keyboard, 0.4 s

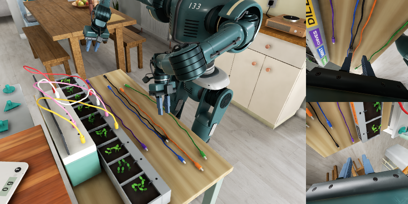R -308 450 1026, -43 88 22, -82 -28 -50, 31. L 48 583 696, 7 89 -44, 76 24 60, 29. Base. Camera 673, 0 61 79, 100 0 0

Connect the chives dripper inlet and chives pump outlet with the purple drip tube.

R> a4 f47 w48 i13 q10 j3 z19 L> d27 f13 s34 k8 e8 l11 z21
